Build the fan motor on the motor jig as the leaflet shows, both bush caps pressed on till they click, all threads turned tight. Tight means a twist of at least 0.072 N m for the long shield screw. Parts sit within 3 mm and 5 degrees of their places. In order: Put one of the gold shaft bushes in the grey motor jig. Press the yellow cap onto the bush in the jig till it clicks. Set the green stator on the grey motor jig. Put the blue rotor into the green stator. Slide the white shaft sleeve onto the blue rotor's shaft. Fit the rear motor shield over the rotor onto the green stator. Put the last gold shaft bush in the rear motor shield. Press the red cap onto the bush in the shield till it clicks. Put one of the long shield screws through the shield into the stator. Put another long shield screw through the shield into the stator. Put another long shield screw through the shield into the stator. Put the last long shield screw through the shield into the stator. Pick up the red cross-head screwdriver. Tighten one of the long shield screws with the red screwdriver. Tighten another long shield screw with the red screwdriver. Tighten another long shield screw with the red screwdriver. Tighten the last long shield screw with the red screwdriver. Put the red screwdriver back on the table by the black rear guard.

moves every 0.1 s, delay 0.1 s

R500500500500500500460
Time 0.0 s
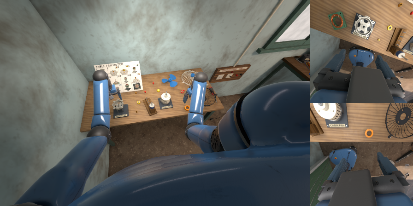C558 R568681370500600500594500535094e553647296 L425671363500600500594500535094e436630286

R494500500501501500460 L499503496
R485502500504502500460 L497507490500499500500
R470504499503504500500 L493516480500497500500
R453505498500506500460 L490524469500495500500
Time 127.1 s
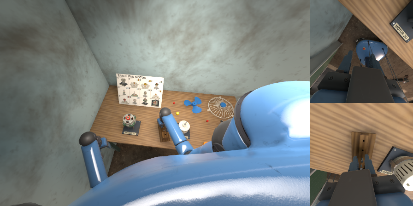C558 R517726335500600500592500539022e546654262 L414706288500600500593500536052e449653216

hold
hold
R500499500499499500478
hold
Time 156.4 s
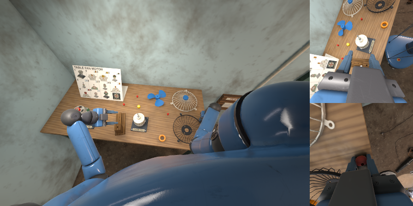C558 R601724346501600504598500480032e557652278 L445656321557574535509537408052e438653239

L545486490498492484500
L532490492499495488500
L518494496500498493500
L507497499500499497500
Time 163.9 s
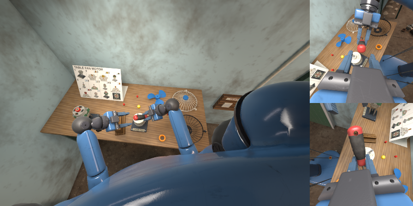C558 R482670328432573505475470592026e549654255 L463650317568561540526530408052e444654228

R500500500
hold
R500499500
R500494500e500495501 L500495500e500495500
R500486500e500486501 L500486500e500486500
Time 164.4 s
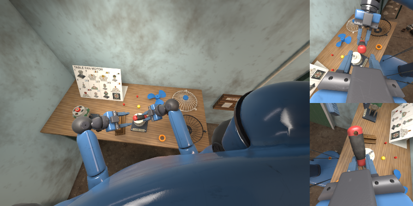C558 R482670328431572505475470592026e549654255 L463650317568561540526530408052e444654228

R500480500e500480501 L500479500e500480501
R500477500e500479501 L500477499e500479501
R500477500e500480501 L500477499e500480501
R500480500e500480500 L500481500e500480500
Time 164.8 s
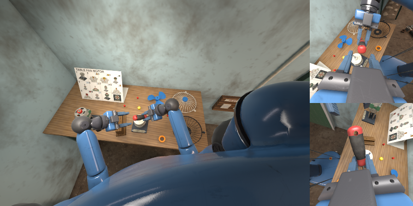C558 R482669328431572505475470592026e549654255 L463650317568561540526530408052e444654228

R500488500e501484498 L500489500e501484498
hold
hold
hold
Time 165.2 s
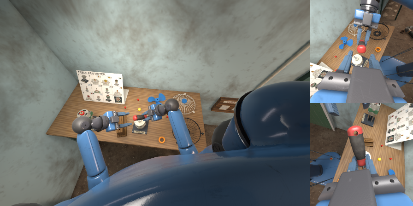C558 R482670328431572505475470592026e549654255 L463651317568561540526530408052e444654228

hold
hold
B501499504
B504498518
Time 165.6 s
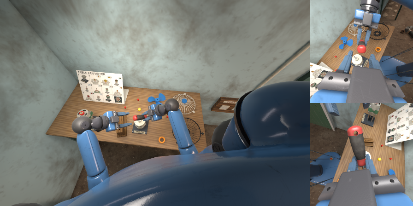C558 R482670328431572505475470592026e549654255 L463651317568561540526530408052e444654228

B507496535
B509495545
B509495543
B507496531
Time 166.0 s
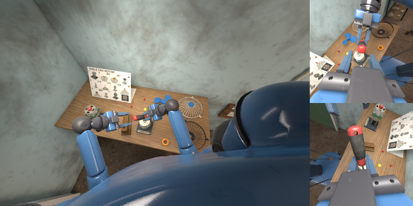C558 R482670329431572505475470592026e549654254 L463650317568561540526530408052e444654228

B503498513
hold
hold
hold
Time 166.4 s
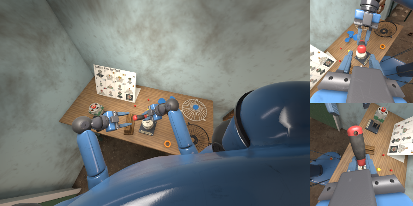C558 R482670328431572505475470592026e549654255 L463651317568561540526530408052e444654227

hold
hold
L500501502499499500500
L505503503496497499500
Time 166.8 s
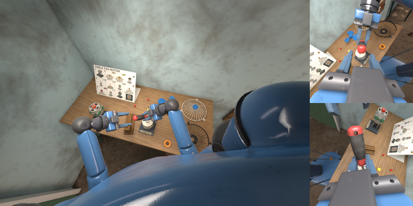C558 R482670329431572505475470592026e549654255 L463650317568561540526530408052e444654228

L512506505492494497500
L519511508491493497500
L524517511492494497500
L525521513
